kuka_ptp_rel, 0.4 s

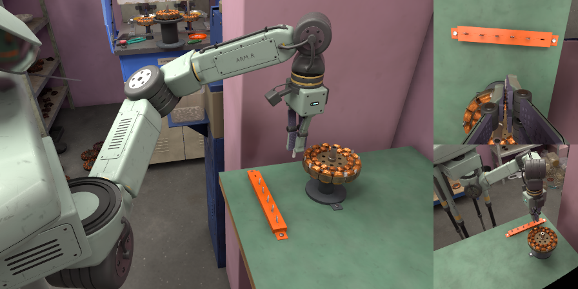R joints -54 110 68 92 -113 -110 -30, 701 28 152, -1 0 -100, 29 96 0, 1. Torso joints 587. Camera 226 -415 557, 43 73 -54, 85 -52 -3

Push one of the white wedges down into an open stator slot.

PTP_REL {A1 8.46, A2 0.09, A3 0.38, A4 -4.83, A5 1.91, A6 -1.56, A7 34.53}
GRIP(0.5)
